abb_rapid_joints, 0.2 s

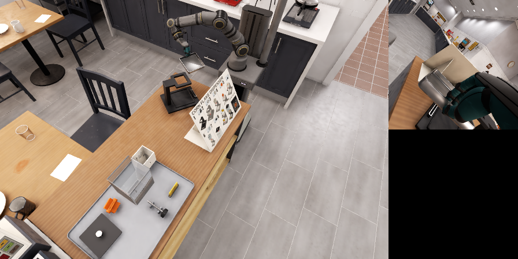R joints 49 34 -22 77 53 112 -131, 330 -276 1091, 14 29 -95, 45 83 33, 0, tips 13 32 104, 20 45 105, 5 45 105. Torso joints 576. Base. Camera 1388 380 1991, -50 -28 -82, -50 86 2
MoveAbsJ [48.8,33.6,-22.2,76.5,52.9,112.1,-131.2], vmax, fine, tool0;
g_MoveTo 0.0;
Set_thumb [12.8,32.5,104.4];
Set_index [20.2,44.9,105.1];
Set_middle [4.9,45.1,105.3];
Set_torso [575.9];
Set_base [0.0,0.0,0.0];

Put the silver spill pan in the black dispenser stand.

MoveAbsJ [51.1,39.0,-19.7,76.9,53.4,106.4,-133.9], vmax, fine, tool0;
Set_thumb [14.5,39.8,102.2];
Set_index [18.8,39.3,102.8];
Set_middle [4.6,39.8,102.3];
Set_base [0.0,-0.1,0.0];
